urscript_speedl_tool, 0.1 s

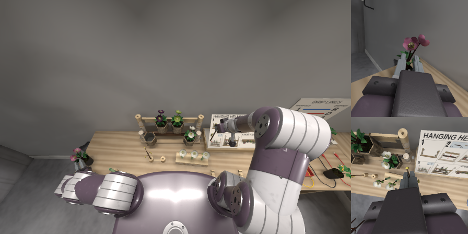R 258 603 391, -13 87 48, 96 0 27, 5. L -688 861 262, -65 0 76, 75 -16 64, 22. Base. Head 0 52. Camera 1812, 0 78 62, 100 0 0

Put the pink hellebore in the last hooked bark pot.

speedl(in_tool([0.000, 0.000, 0.000, 0.00, 0.00, 0.00]), a=5) # right
rq_move(255) # right
speedl(in_tool([-0.005, 0.003, 0.093, 0.00, 0.00, 0.00]), a=5) # left
rq_move(196) # left
set_base([0.000, 0.000, 0.00])
set_head([0.00, 0.00])
